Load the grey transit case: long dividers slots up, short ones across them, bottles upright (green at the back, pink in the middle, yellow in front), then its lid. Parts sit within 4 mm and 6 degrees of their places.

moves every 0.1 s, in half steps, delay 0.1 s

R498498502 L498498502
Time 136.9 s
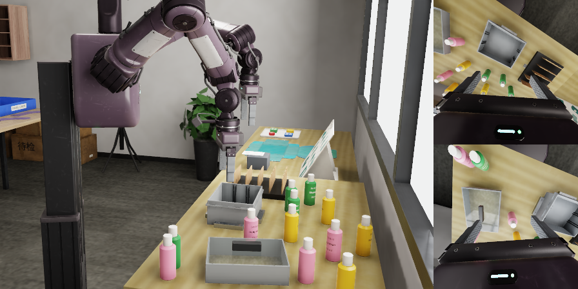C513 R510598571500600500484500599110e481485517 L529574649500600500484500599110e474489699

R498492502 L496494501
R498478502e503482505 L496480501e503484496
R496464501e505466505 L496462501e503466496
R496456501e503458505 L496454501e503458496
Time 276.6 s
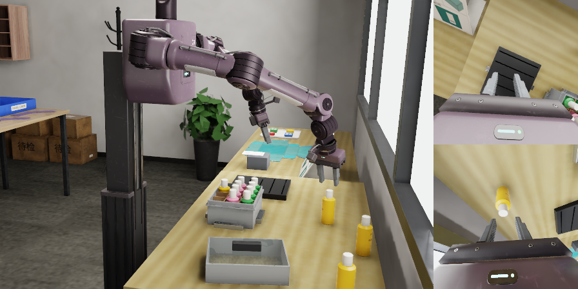C513 R599622630521594527422499562042e520525585 L556608726534594502509499400035e493515782

hold
hold
hold
hold
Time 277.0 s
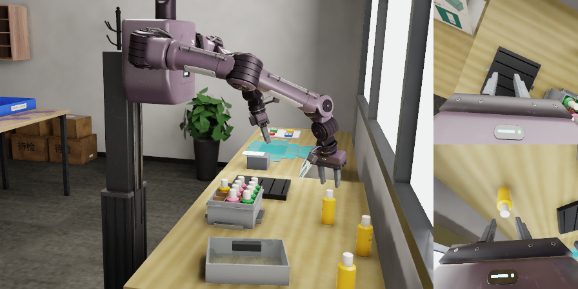C513 R600622630521594527422500563042e520526586 L556608726534594502509499400035e493515782

R496512497498502500500
R496524497
R496530497
R496530497500500498478
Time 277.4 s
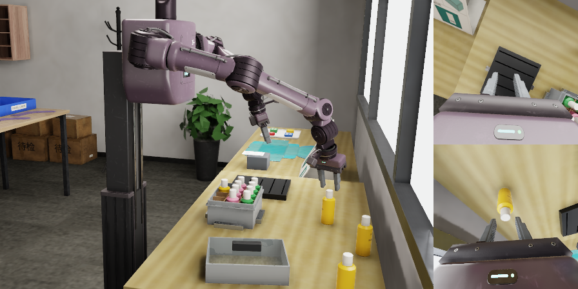C513 R600626630522594526423500563042e520528587 L556608726534594502509499400035e493515782

R496526499
R496518499
hold
hold
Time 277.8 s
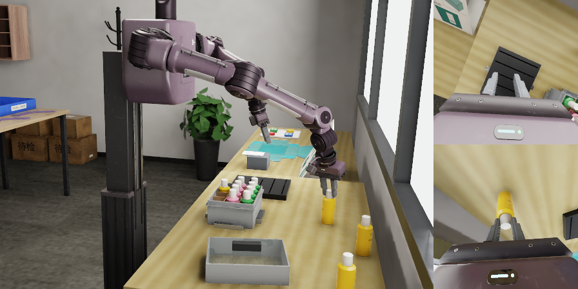C513 R600632630522594526423501563023e519532591 L556608726534594502509499400035e493515782

R494500497500500500495
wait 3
R494480497
R492456499
R488426500500496500500
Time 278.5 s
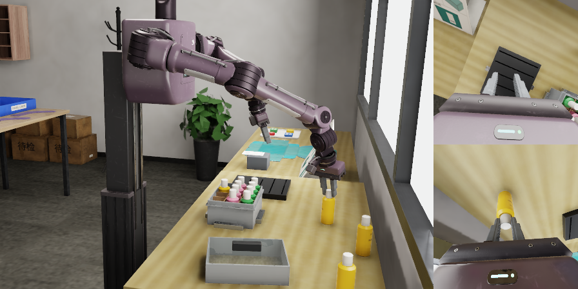C513 R600629630522594526423501563023e519529587 L556608726534594502509499400035e493515782

R479406504
R466398510502494500500e498436453
R453402516502494500500e494434454
R435416521500494502500e487450457
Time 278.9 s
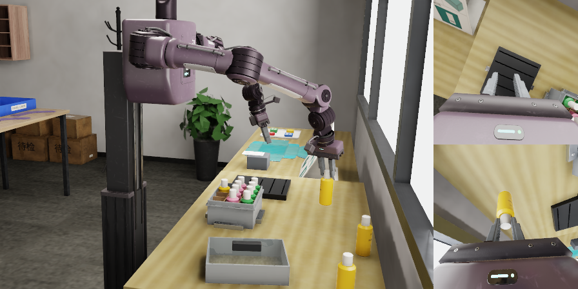C513 R596612631522594527421501561023e519519578 L556608725534594502509499400035e493515782

R422430529500494502500e485464459
R411450533500494500500e483476460
R403464534500494500500e482486462
R398480535502494500500e485492471
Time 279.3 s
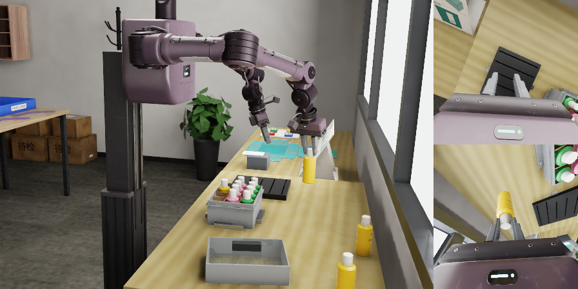C513 R580597637520594527418501558023e515510567 L556608726534594502509499400035e493515782

R398490537502494500500e489496482
R396496539500494502500e494500489
R396498537500494502500e498502498
R398496539500494500500
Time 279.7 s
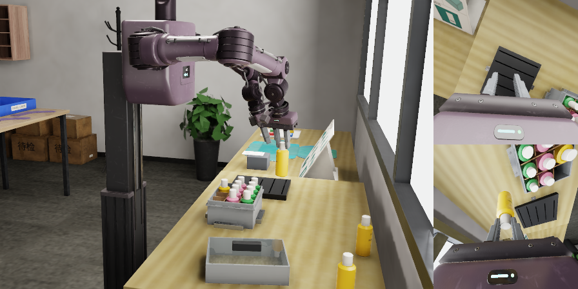C513 R557594646519594528416501554023e512509562 L556608726534594502509499400035e493515782

R396500537500494500500
R396500537500494500500
R398500537502494500500e514506523
R402502536502494502500e519502532
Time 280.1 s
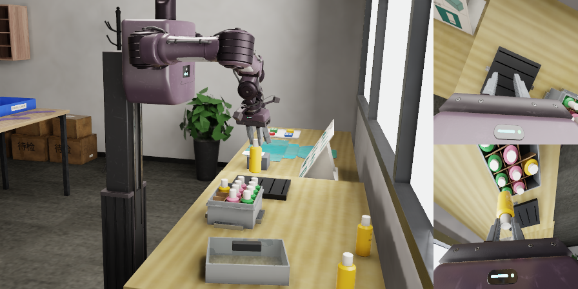C513 R535594655518594529414501550023e513510563 L556608726534594502509499400035e493515782

R409512531500496502500
R431538522500496500500
R455560514500494500500
R477556506
